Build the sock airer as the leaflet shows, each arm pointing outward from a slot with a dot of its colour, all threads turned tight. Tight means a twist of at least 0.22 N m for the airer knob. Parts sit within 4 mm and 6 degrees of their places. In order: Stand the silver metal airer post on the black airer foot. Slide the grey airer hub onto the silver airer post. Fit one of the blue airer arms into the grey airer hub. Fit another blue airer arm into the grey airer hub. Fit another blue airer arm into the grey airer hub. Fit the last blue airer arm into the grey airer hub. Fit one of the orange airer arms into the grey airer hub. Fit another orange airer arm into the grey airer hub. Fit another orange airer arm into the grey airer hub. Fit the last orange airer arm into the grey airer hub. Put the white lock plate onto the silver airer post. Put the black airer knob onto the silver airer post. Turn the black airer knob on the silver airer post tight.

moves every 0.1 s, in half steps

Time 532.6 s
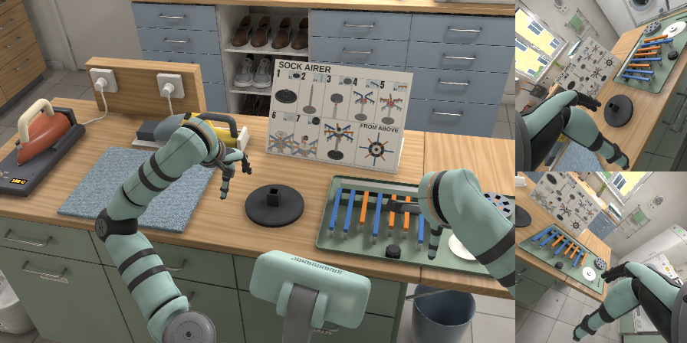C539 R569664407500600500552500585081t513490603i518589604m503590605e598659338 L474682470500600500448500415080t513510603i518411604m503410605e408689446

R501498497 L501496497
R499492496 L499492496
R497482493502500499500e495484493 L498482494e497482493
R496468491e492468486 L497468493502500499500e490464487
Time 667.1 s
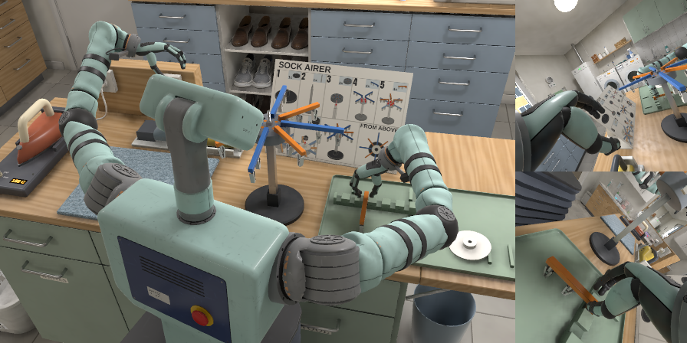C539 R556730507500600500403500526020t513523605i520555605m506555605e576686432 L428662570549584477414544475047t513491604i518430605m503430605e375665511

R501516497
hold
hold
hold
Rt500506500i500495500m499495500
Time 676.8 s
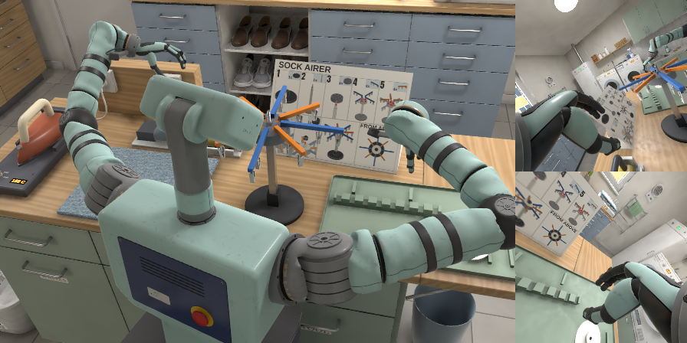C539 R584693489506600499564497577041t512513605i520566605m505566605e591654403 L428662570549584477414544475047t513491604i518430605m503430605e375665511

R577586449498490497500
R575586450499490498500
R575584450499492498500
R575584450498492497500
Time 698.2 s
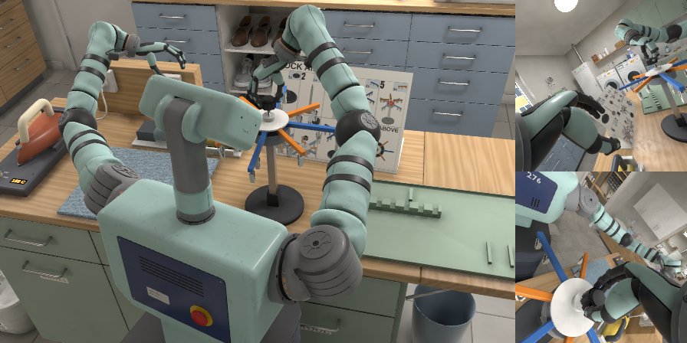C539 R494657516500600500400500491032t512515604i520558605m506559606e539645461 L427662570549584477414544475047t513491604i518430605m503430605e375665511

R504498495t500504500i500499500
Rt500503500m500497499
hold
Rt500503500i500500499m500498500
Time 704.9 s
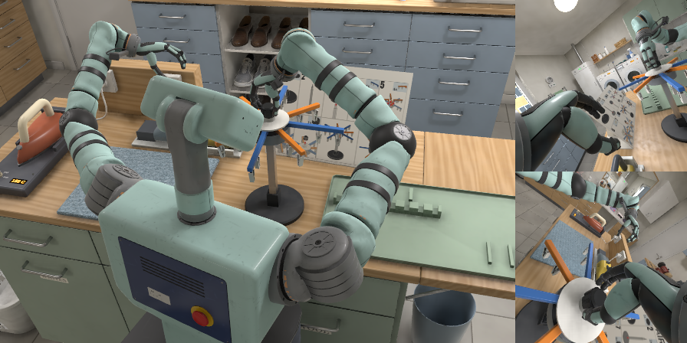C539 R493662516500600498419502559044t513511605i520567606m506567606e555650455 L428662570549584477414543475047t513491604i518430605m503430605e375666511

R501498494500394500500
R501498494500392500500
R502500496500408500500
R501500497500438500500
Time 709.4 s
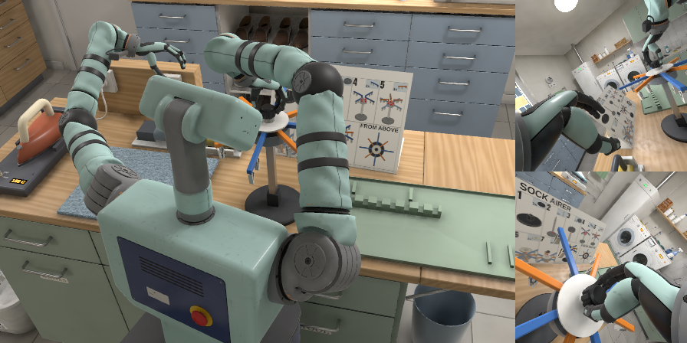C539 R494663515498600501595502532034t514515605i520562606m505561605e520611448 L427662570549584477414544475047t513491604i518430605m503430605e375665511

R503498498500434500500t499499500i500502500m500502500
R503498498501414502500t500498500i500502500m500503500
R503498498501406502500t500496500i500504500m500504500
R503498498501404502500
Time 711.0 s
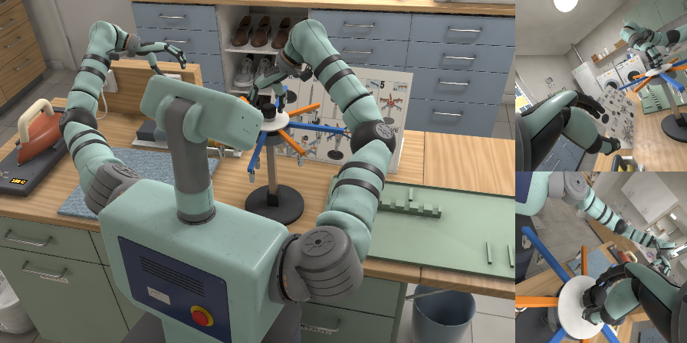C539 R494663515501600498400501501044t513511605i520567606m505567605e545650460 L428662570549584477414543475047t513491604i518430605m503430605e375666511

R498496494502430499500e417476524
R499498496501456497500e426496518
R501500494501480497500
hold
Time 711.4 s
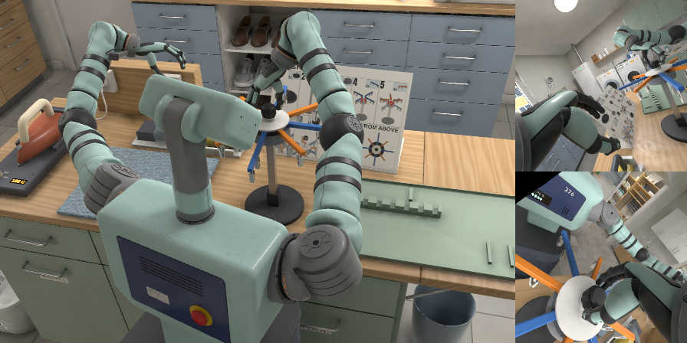C539 R493663515500600499407500464044t513511605i520567606m505567605e532649463 L427662570549584477414544475047t513491604i518430605m503430605e375665511

hold
hold
hold
hold
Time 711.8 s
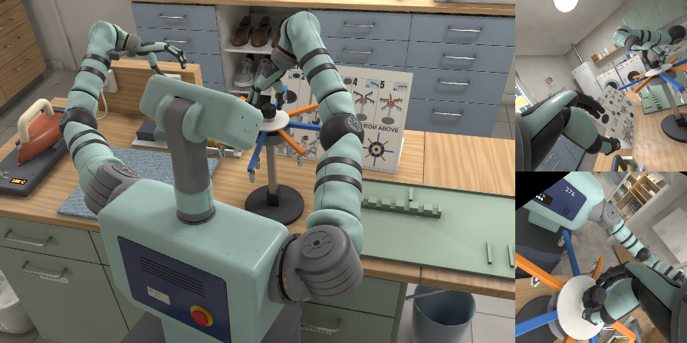C539 R494663515501600499407501465044t513511605i520567606m505567605e532649463 L428662570549584477414544475047t513491604i518430605m503430605e375665511

R499496496500502500500t500506500i500495500m500495500
R499496496500506500500
R501498494500508500500i500495500m500495500
R503498493500514500500t500504499m500498499e505516504
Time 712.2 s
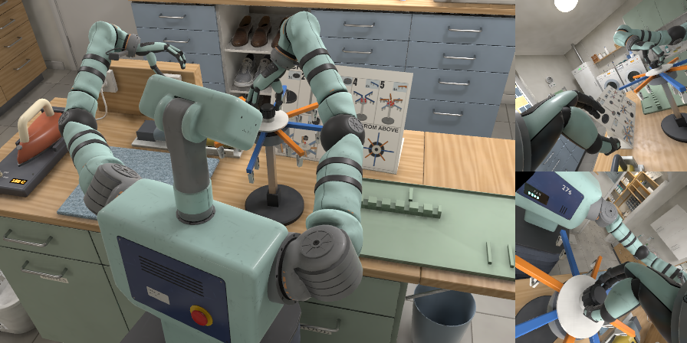C539 R493663515501600499405501468035t513516605i520563606m505563605e533649463 L428662570549584477414544475047t513491604i518430605m503430605e375665511

R502496496500530500500t500514497i499494499m500494498
R501498497500548500500t502524493i498489497m500489496
R501498494500574500500t503525492i498487496m500488496
R503496493500596500500t503524493i498487497
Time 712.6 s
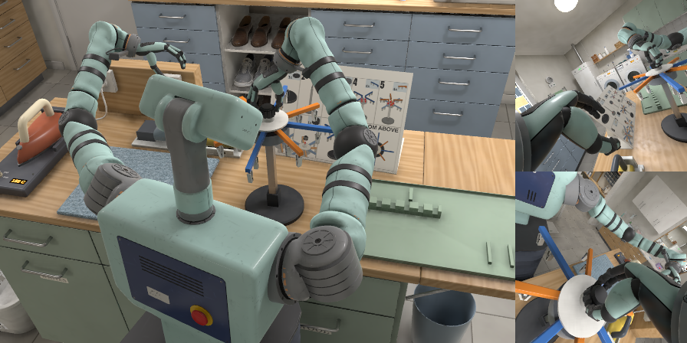C539 R493663515502600498400502505030t512519604i520561605m505561604e541657462 L428662570549584477414544475047t513491604i518430605m503430605e375665511

R502496496500606500500t503521494i499489497m500489497e560530474
R502496496501608502500t503519495i499490498m500490497
R499496496501608502500t503515497i499492499m500493499e540490478
R499496496501606502500t503512498i498494499m500494499
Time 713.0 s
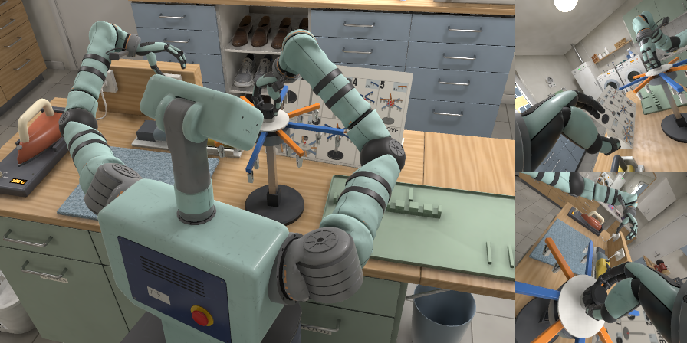C539 R494663515500600498435502576031t512518604i521561605m505561605e553659456 L428662570549584477414544475047t513491604i518430605m503430605e375665511

R501496497500606500500t503509498i498495499m500495499
R502498496498608501500t502507499i499496499m500496499e494422492
R501498494499608503500t502505499i499497499m500497499
R501496494500606500500t501507499i499496499
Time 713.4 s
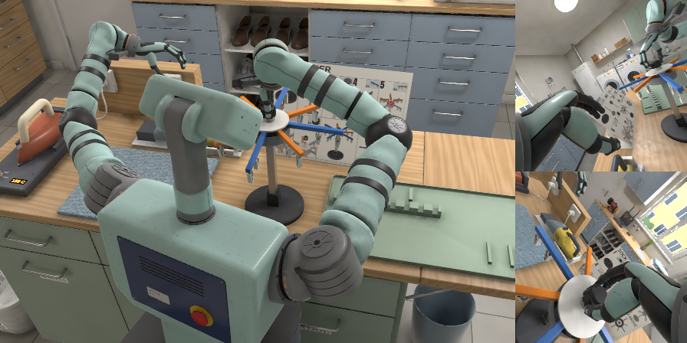C539 R494663515498600498511502599032t513517604i520561605m505561605e553642454 L428662570549584477414544475047t513491604i518430605m503430605e375665511

R502496496499606498500t502510498i499495499m500496499e430402499
R501496497500608500500t502515497i499492499m500493499
R499496496500608500500t502517496m500492498
R501496494499604498500i499491498
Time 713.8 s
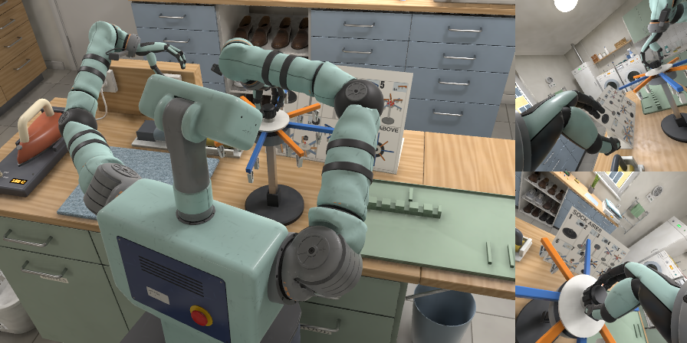C539 R494663515497600500580502560031t513518604i520561605m505561605e534621453 L427662570549584477414544475047t513491604i518430605m503430605e375665511

R501496494499578498500t502515496i499492498m500493498e399456493
R499496496500550500500t502514497m500494498
R501494494500524500500t502513498i499494499m500495499e459490496
Rt502512498
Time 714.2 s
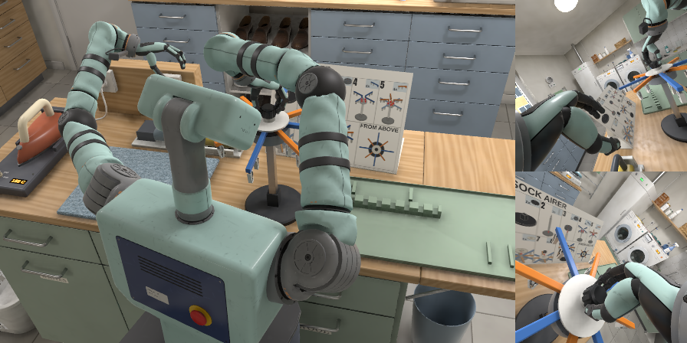C539 R494663515498600501597502522031t513518604i521561605m505561605e519614451 L427662570549584477414544475047t513491604i518430605m503430605e375665511

hold
R499496496t502510498i499495499m500495499
Rt501509498m500496499
Rt501508499i499496500
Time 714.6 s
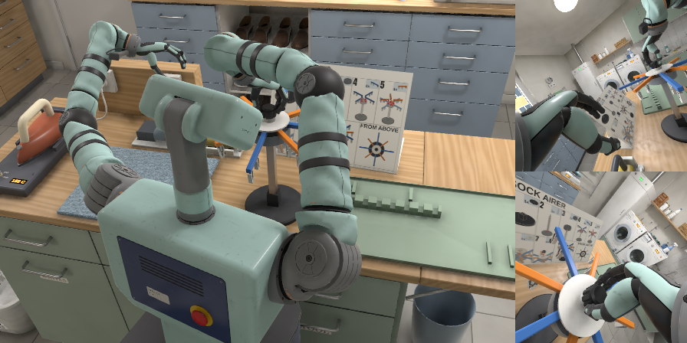C539 R494663515498600501597502523031t513518604i521561605m505561605e519614450 L428662570549584477414544475047t513491604i518430605m503430605e375665511

Rt501505499i499497499m500498499
R502496496501496502500t500501500i500499500m500499500
R502496496501486502500t500499500i500501500m500501500
R502496496500468500500t500499500i500501500m500501500
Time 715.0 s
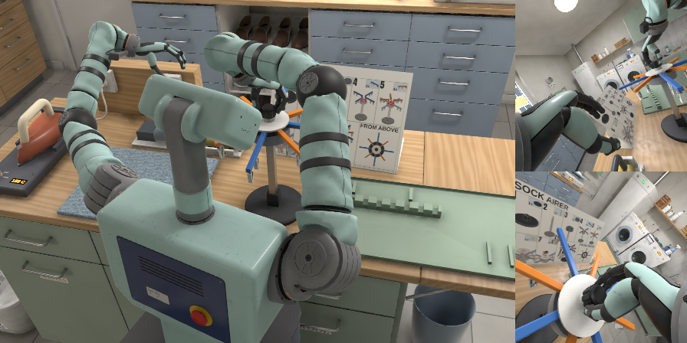C539 R494663515498600501596502527034t514516605i521562605m505562605e521614450 L427662570549584477414544475047t513491604i518430605m503430605e375665511

R502498496500448500500t500498500i500502500m500502500
R502498496500422500500t500498500i500503500m500503500
R501498497501402502500t500496500i500504500m500504500e607560508
R502498496501396502500
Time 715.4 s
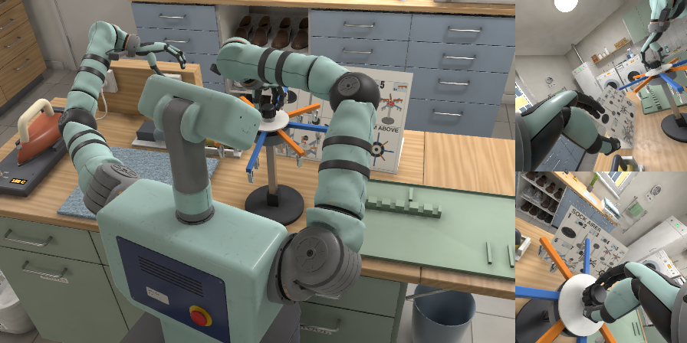C539 R494663515498600499567502574039t513514605i521566605m505565605e538621451 L427662570549584477414544475047t513491604i518430605m503430605e375665511

R503498498501394502500t499498500
R501498497501394502500i499500500m501501500
R501498497501394502500e552602509
R501498497500394500500
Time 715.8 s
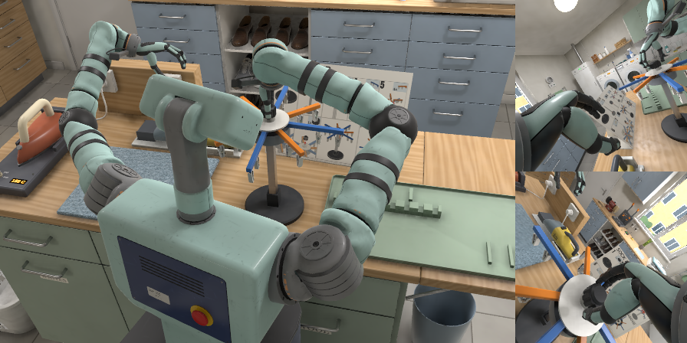C539 R494663515499600499492501600043t513512605i520567605m505567605e555641452 L428662570549584477414544475047t513491604i518430605m503430605e375665511

R499500498500394500500
R499500498498394501500e489570519
R501498497498394501500
R501498497501394502500
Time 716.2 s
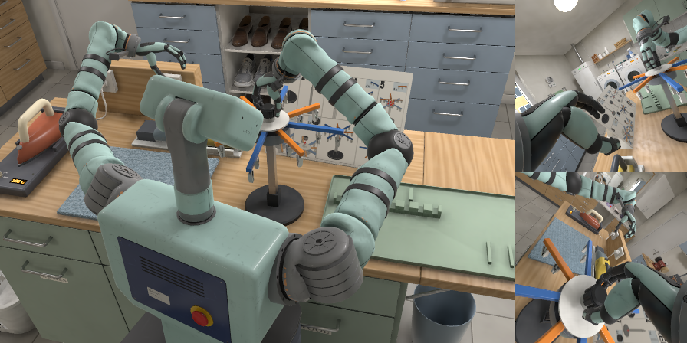C539 R494663515500600497423502563043t513512605i520567605m506567605e554655456 L428662570549584477414543475047t513491604i518430605m503430605e375666511

R499498496501394502500
R499498496500394500500
R499498496502402499500
R499498496502428499500
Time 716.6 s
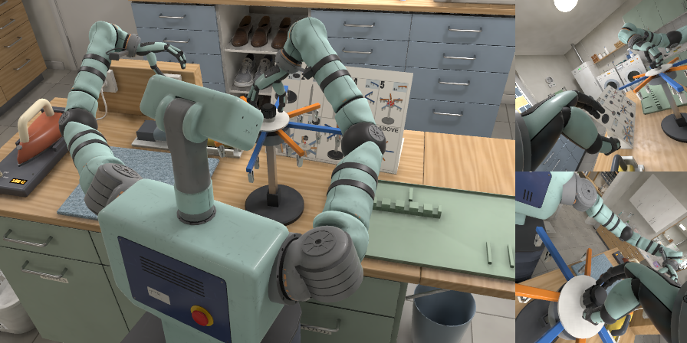C539 R494663515500600498401500490043t513512605i520567605m506567605e541652461 L428662570549584477414543475047t513491604i518430605m503430605e375665511

R499496496502458499500
R501496494501482497500
hold
hold
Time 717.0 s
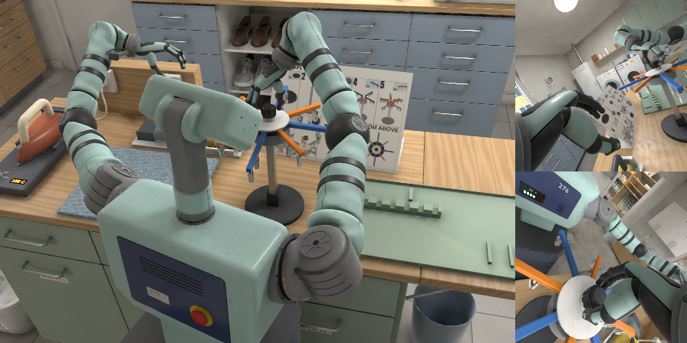C539 R494663515501600499404501471043t513512605i520567605m506567605e535648462 L428662570549584477414544475047t513491604i518430605m503430605e375665511

hold
R499498496500502500500t500504500i500496500m500496500
R499498496500506500500t500505500i500495500m500495500
R501498494500510500500t500505500i500495500m500495500
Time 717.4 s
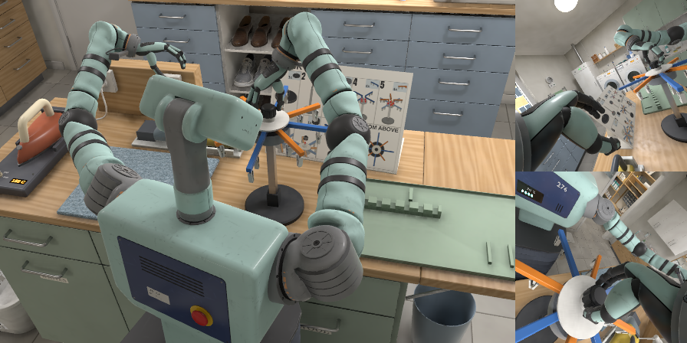C539 R494663515501600499404501473038t513514605i520564605m506564605e535649462 L427662570549584477414544475047t513491604i518430605m503430605e375665511

R501496494500514500500i500498500m500498500
R502496496500528500500t501514497i500494499m499494498
R502498496500548500500t502526492i499488497m499488496
R501498494500574500500t503527491i499487496m499487495e557536481
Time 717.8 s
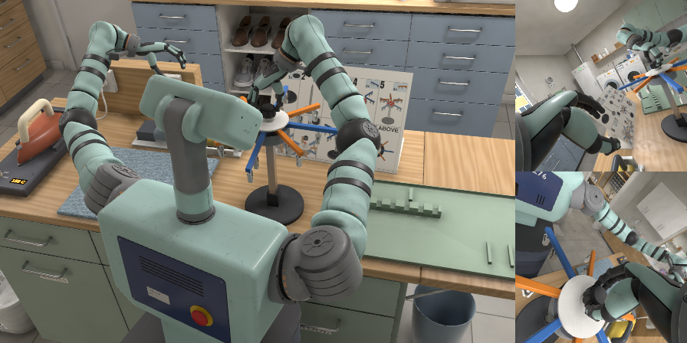C539 R494663515502600498400502495031t512518604i520561605m505562605e542652461 L428662570549584477414544475047t513491604i518430605m503430605e375665511

R503496493500594500500t503524493i498487497m500487496
R503496493501602502500t503520495i498489498m500489497
R501496494501604502500t503516496i498491499m500491498e550494471
R499496496500606500500t503512497i499494499m500493499
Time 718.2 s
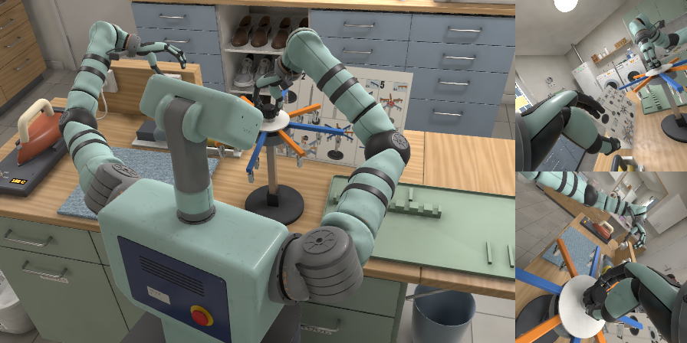C539 R494663515500600498423502564031t512518604i520561605m505562605e555654455 L428662570549584477414544475047t513491604i518430605m503430605e375665511

R499496496500606500500t502509498i499495499m500495499
R499498496500604500500t502506499i499496499m501496499e498438489
R499498496500606500500t502505499i499497499m501497499
R501496494500606500500
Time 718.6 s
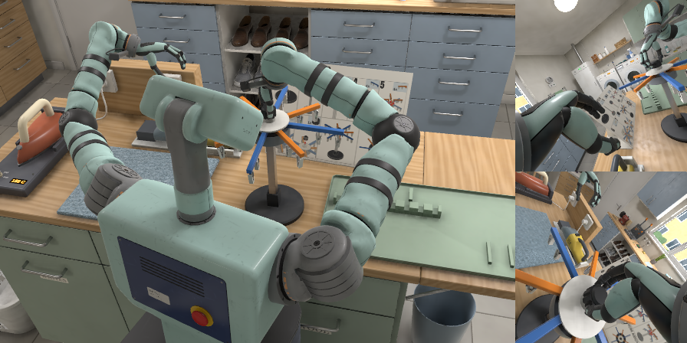C539 R494663515498600498493502600032t512517604i520561605m505562605e555640452 L428662570549584477414543475047t513491604i518430605m503430605e375666511

R502496496500606500500t502509499i499495499m500496499
R499496496499606498500t502513497i499493499m500493498
R499496496501606497500t502517497i499491499m500492498
R501496497501606497500t502517496
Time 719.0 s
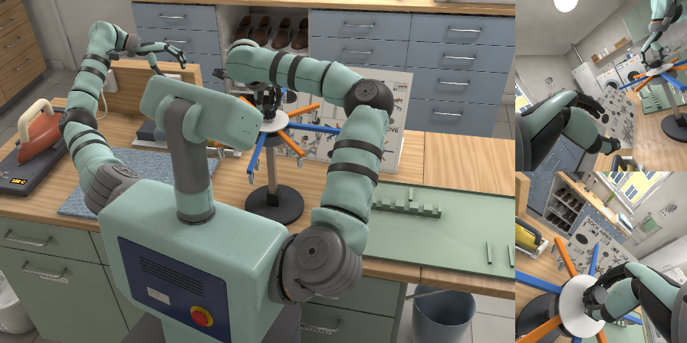C539 R493663515497600500566502575031t513518604i520561605m506562605e539620450 L428662570549584477414544475047t513491604i518430605m503430605e375666511

R502496496499602498500t502516496
R502496496501578497500t502514497i499493498m500493498
R501494497502548499500t502511498i499494499m500494499e442498507
R502494496500524500500t502509498i499495499m500495499
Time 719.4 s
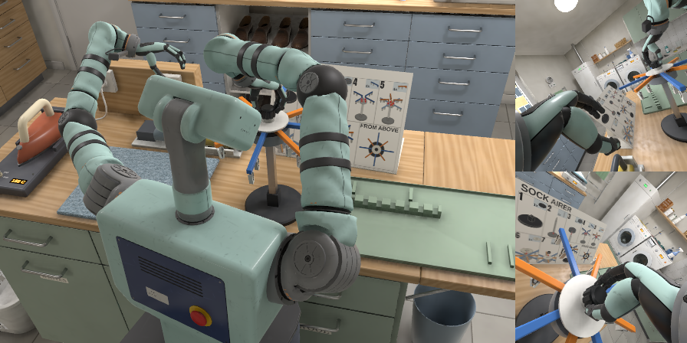C539 R493663515498600501597502526031t513518604i521561605m506562605e520614450 L427662570549584477414544475047t513491604i518430605m503430605e375665511

hold
Rt501508499i498495499m500496499
hold
R499496496t501507499i499496499
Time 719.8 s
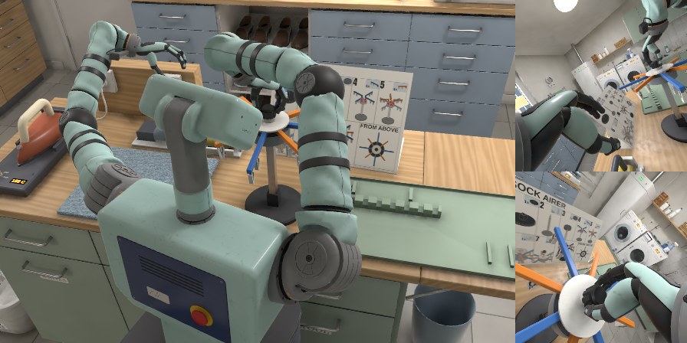C539 R494663515498600501597502523032t513517605i520561605m506562605e519614450 L428662570549584477414543475047t513491604i518430605m503430605e375665511

R499496496500496500500t500502500i500499500m500499500
R502496496500490500500t500500499i501501500m500501500
R502496496500472500500t500499500i500501500
R502498496500452500500t500498500i500502500m500502500
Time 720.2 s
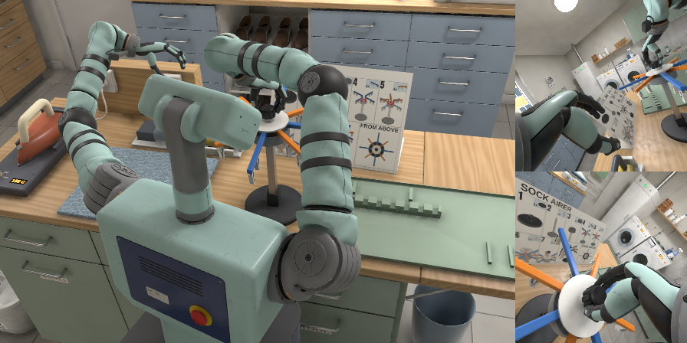C539 R493663515498600501594502533035t513516604i521562605m506563605e522614450 L427662570549584477414544475047t513491604i518430605m503430605e375665511

R502498496500426500500t500498500i500502500m500503500
R502498496501404502500t500496500i500504500m500504500e608556507
R504498495501396502500t500497500
R505498497501396502500
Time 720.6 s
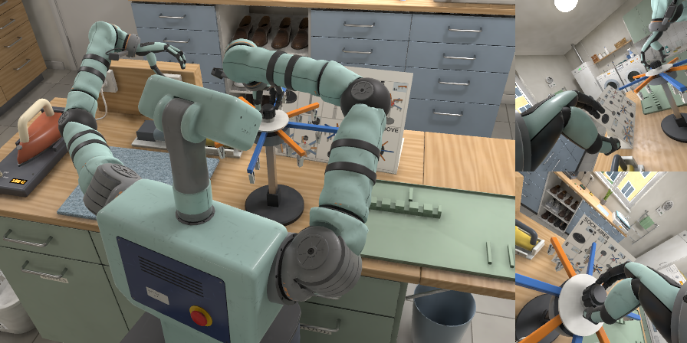C539 R494663515498600499554502584042t513512604i520566605m506567605e543624451 L428662570549584477414544475047t513491604i518430605m503430605e375665511

R501498497501394502500i500501500
R501500497500394500500
R501500497500394500500e537602512
R501498497498394501500
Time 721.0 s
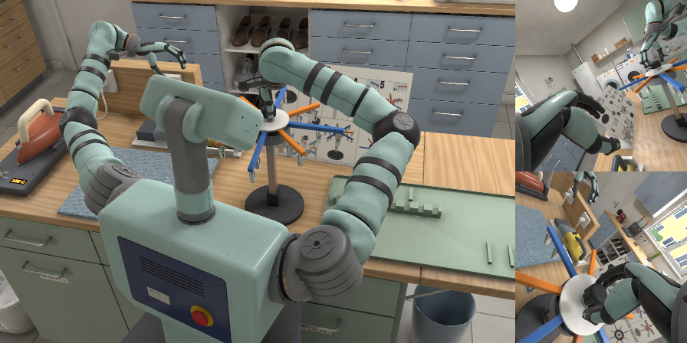C539 R494663515500600498476501597043t513512605i520567605m506567605e557644452 L428662570549584477414544475047t513491604i518430605m503430605e375666511

R501500497499394503500
R501498497499394503500
R501500497500394500500
R499500498500394500500
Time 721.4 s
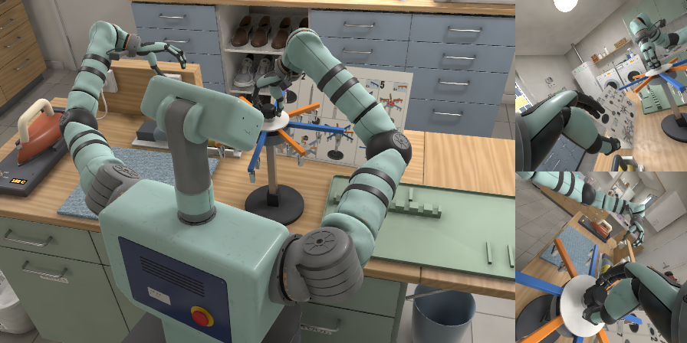C539 R494663515501600498414502550043t513512605i520567605m506567605e553655456 L428662570549584477414543475047t513491604i518430605m503430605e375666511

R498498497500394500500
R498498497502398499500
R501498497503422501500
R499498496502452499500
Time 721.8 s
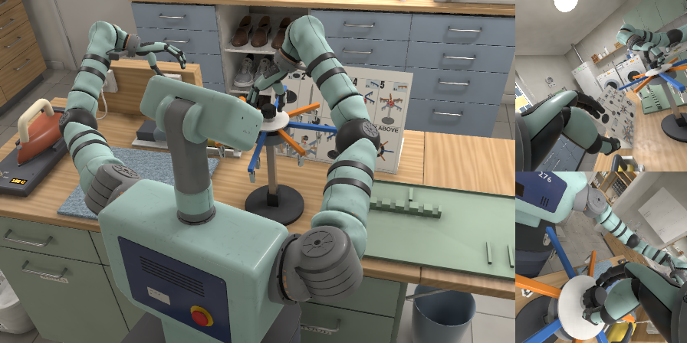C539 R494663515501600499402500480043t513512605i520567605m506567605e539651462 L427662570549584477414544475047t513491604i518430605m503430605e375666511

R501496494501478497500
hold
hold
hold
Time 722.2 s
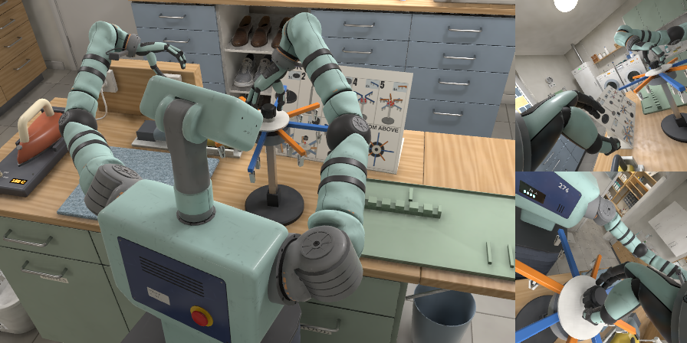C539 R494663515502600499404501471043t513512605i520567605m506567605e535649462 L428662570549584477414544475047t513491604i518430605m503430605e375666511

R501498494500504500500t500503500i500497500m500497500
R499498496500506500500t500505500i500495500m500495500
R502498496500508500500t500505500i500495500m500495500
R502496496500514500500t500501500i500499500m500498500
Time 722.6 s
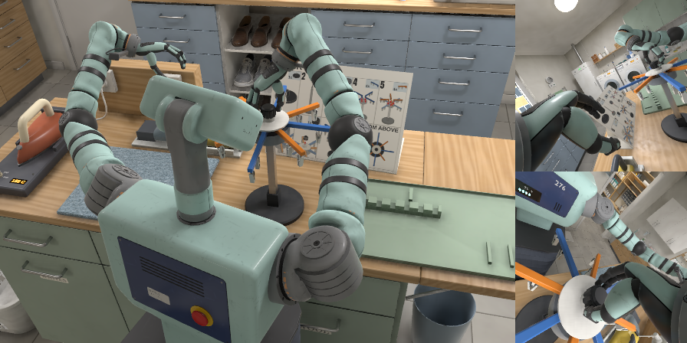C539 R494663515502600499403501475035t513515605i520563605m506563606e536649462 L428662570549584477414544475047t513491604i518430605m503430605e375666511

R501496494500528500500t500509498i499496499m500495498
R501498494500548500500t502522495i499490498m499490497
R501498494500574500500t503528491i498486496m499487495e554534483
R501496494500594500500t504527491i498486497m499487496
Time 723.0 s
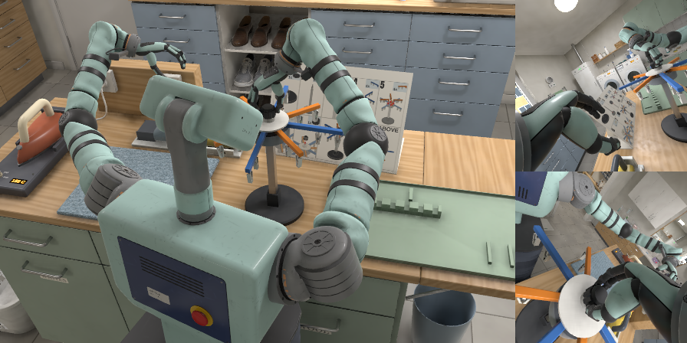C539 R494663515502600498401502511031t512518604i520561605m505561605e546654460 L428662570549584477414544475047t513491604i518430605m503430605e375666511

R502496496501604502500t504525492
R501496494501606502500t503522494i499487498m500489497
R499496496501604502500t503518496i499490498m500491498e532474479
R498498497501604502500t502513497i499492498m500493498
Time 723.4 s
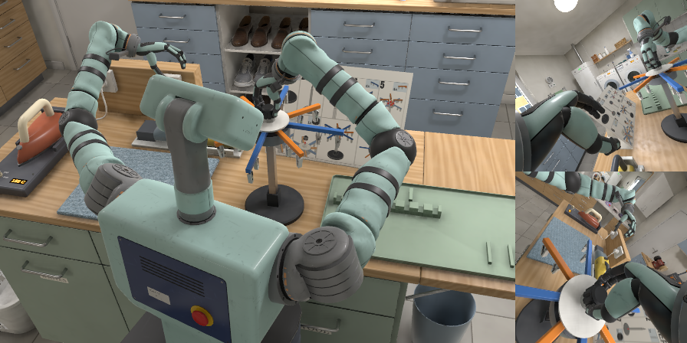C539 R494663515500600498438502578031t512518604i520561605m505561605e557652454 L428662570549584477414544475047t513491604i518430605m503430605e375666511

R498498497500606500500t502510498i499494499m500495499
R501496497500606500500t502507499i499496500m500496500
R501496497500606500500t502506499i499497499m500497499
R502498496500606500500t502506499i499496499m500497499
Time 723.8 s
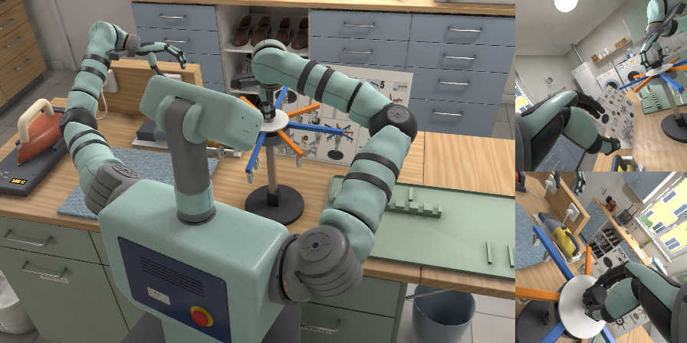C539 R493663515498600498513502599032t512517604i520561605m505561605e553634451 L428662570549584477414544475047t513491604i518430605m503430605e375666511

R502498496500606500500t502505499i500497499
R501496497501606497500t502508499i500495500
R501496497501606497500t502513498i499493499m500494499e385442505
R502496496501602497500t502517496i499491498m500492498
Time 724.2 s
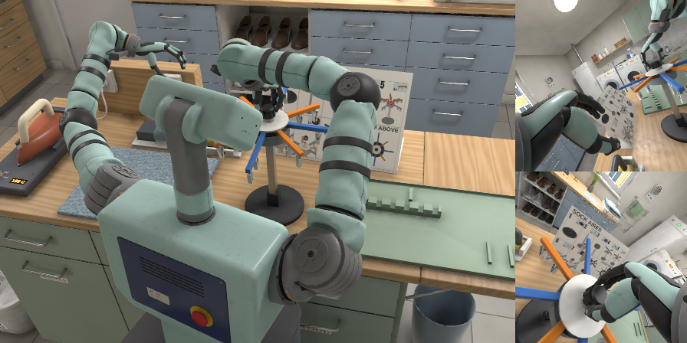C539 R493663515497600500580502560032t512517604i520561605m505561605e532617450 L427662570549584477414544475047t513491604i518430605m503430605e375666511

R502496496501576497500m500493498
R501494497502548499500t502514497i499493498m500494498
R502494496500524500500t502512498i499494499m500495499
Rt502511498
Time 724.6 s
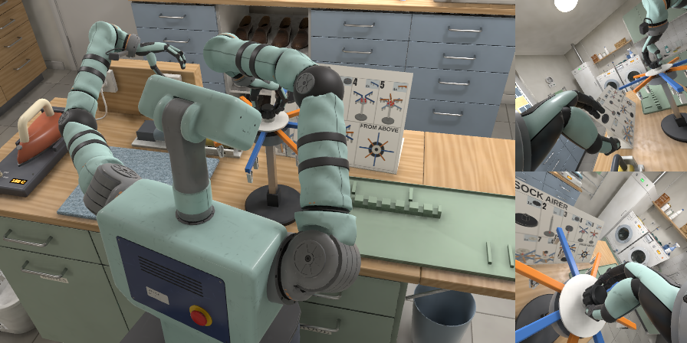C539 R494663515497600501597502523031t512518604i520561605m505561605e519614450 L428662570549584477414544475047t513491604i518430605m503430605e375665511

hold
Rt502510498m500495499
Rt502507499i499496499m500497499
R501496497500496500500t501502500i500498500m500499500
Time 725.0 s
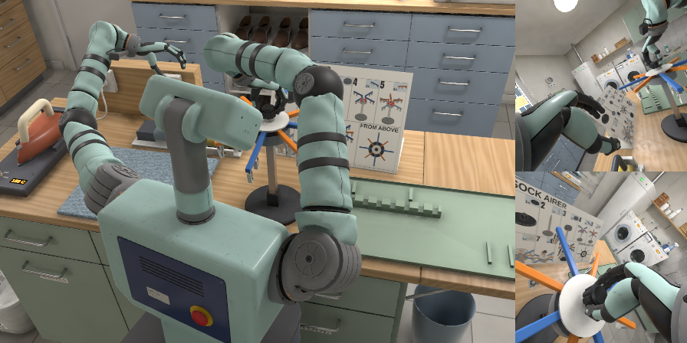C539 R494663515498600501597502523032t512517604i520562605m505561605e518614450 L428662570549584477414544475047t513491604i518430605m503430605e375665511

R501496497500490500500t500499500i500501500m500501500
R502496496502474499500i500501500m500501500
R501498494500452500500t499498500i500502500m500502500
R501498494500426500500i500502500m500503500e585530505
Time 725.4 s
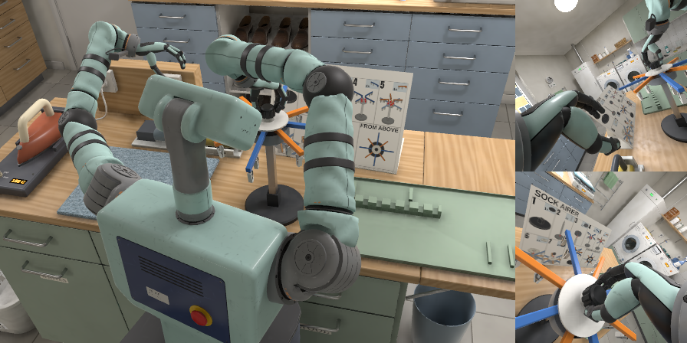C539 R493663515498600501590502543035t512515605i521564605m505563606e525614450 L427662570549584477414544475047t513491604i518430605m503430605e375665511

R502498496500406500500t500496500i500504500m500504500
R503498498501396502500
R502498496499394503500
R502498496500394500500
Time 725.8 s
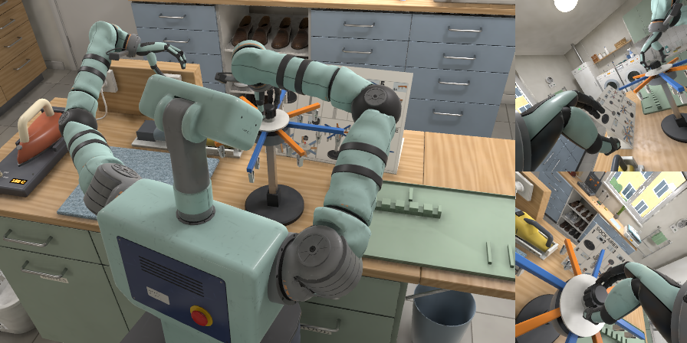C539 R494663515498600499536502593043t512512605i521567605m505567606e548628451 L428662570549584477414544475047t513491604i518430605m503430605e375665511

R501498497500394500500e562604507 Le503500501
R501498497499394503500
R501500497499394503500
R501500497500394500500
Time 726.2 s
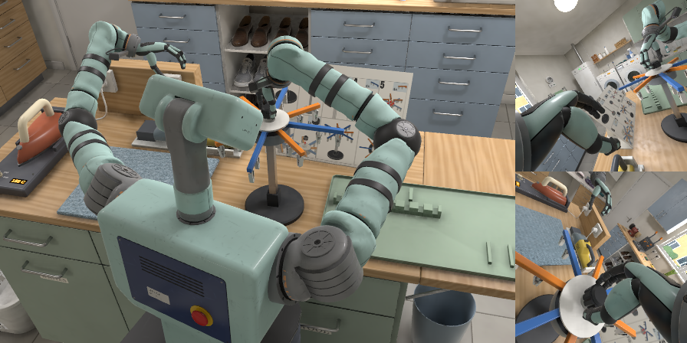C539 R494663515499600498457501590043t512512605i521567605m505567606e557648453 L428662570549584477414543475047t513491604i518430605m503430605e375665511

R501500497500394500500
R501500497498394501500e458538528
R501498497500394500500
R501498497500394500500
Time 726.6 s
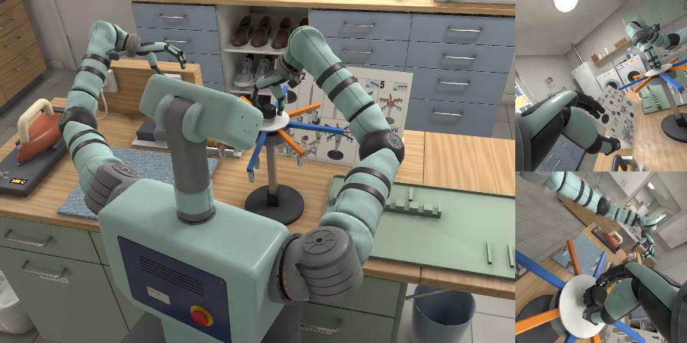C539 R494663515501600498405502532043t512512605i521568605m505567606e550655458 L428662570549584477414543475047t513491604i518430605m503430605e375665511

R499498496500398500500
R499498496502422499500
R499498496502452499500
R501496494502478499500
